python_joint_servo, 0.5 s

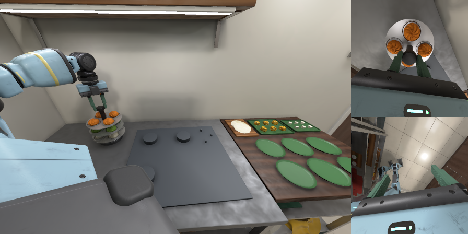R joints 44 124 12 120 -47 96 -149, 314 -386 1153, 0 0 -100, 0 -100 0, 110. L joints 78 117 -49 84 107 -95 66, 243 718 1046, 0 0 -100, 100 3 0, 36. Torso joints 388. Base. Head 49 32. Camera 181 68 1313, 56 64 -52, 75 -66 0
right.servo_j([0.774, 2.164, 0.202, 2.101, -0.817, 1.670, -2.597])
right.gripper.move(0.110)
left.servo_j([1.356, 2.044, -0.860, 1.468, 1.864, -1.657, 1.151])
left.gripper.move(0.036)
torso.move(0.388)
base.move(0.000, 0.000, 0.000)
head.move(0.851, 0.551)

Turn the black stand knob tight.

right.servo_j([0.780, 2.165, 0.204, 2.098, -0.814, 1.675, -2.598])
left.servo_j([1.457, 2.009, -0.880, 1.470, 1.805, -1.718, -0.001])
left.gripper.move(0.000)
torso.move(0.386)
